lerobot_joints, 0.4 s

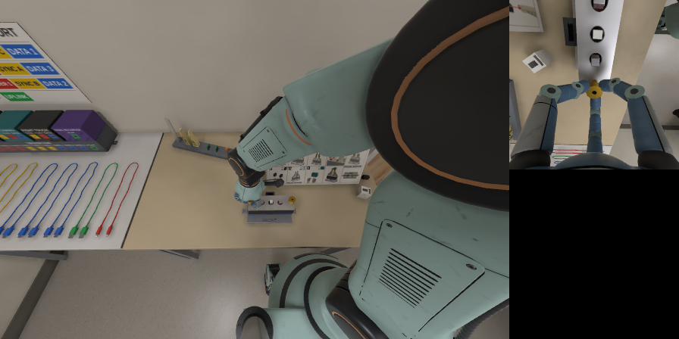R joints -39 14 132 -5 31 -110, 271 223 131, 0 0 -100, -90 44 0, 17, tips 0 -16 145, 14 8 146, -13 10 145. Torso joints 318. Base. Head 0 58. Camera 37 210 705, 53 0 -85, 0 -100 0
{"j1.pos": -39.3, "j2.pos": 14.3, "j3.pos": 131.7, "j4.pos": -5.3, "j5.pos": 31.0, "j6.pos": -109.9, "grip.pos": 12, "thumb_x.pos": 0.0, "thumb_y.pos": -15.8, "thumb_z.pos": 145.1, "index_x.pos": 14.1, "index_y.pos": 8.5, "index_z.pos": 145.8, "middle_x.pos": -13.3, "middle_y.pos": 10.4, "middle_z.pos": 145.4, "t1.pos": 317.7, "forward.pos": 0.0, "left.pos": 0.0, "turn_left.pos": 0.0, "pan.pos": -0.1, "tilt.pos": 58.0}

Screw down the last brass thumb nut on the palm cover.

{"j1.pos": -39.1, "j2.pos": 14.0, "j3.pos": 131.7, "j4.pos": -4.9, "j5.pos": 31.2, "j6.pos": -59.6, "grip.pos": 15, "thumb_x.pos": 0.0, "thumb_y.pos": 10.5, "thumb_z.pos": 127.3, "index_x.pos": -19.5, "index_y.pos": -10.9, "index_z.pos": 116.8, "middle_x.pos": 18.7, "middle_y.pos": -12.6, "middle_z.pos": 117.4, "t1.pos": 317.9, "forward.pos": 0.0, "left.pos": 0.0, "turn_left.pos": 0.0, "pan.pos": -0.1, "tilt.pos": 58.0}
